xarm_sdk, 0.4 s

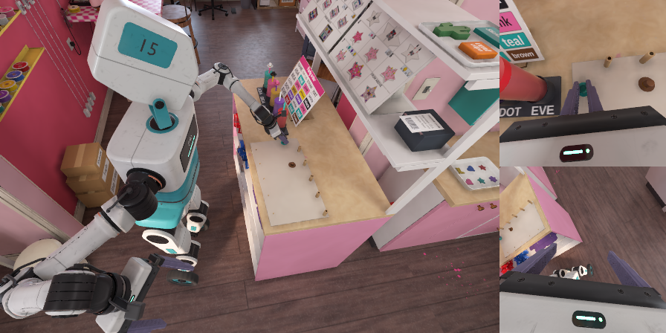R 211 -466 1191, 42 19 -89, -33 -88 -34, 128. L 529 380 891, 55 18 -82, 31 -95 0, 17. Base. Camera 378 -573 1878, -2 61 -80, 100 9 4
right.set_servo_cartesian([210.6, -466.0, 1191.3, -158.8, -18.0, -27.5])
right.set_gripper_position(850)
left.set_servo_cartesian([529.4, 380.4, 891.1, -179.7, -35.1, 18.1])
left.set_gripper_position(115)
base.move(0.0, 0.0, 0.0)

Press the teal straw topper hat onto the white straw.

left.set_servo_cartesian([528.4, 381.6, 899.4, -179.8, -35.1, 18.1])
left.set_gripper_position(81)
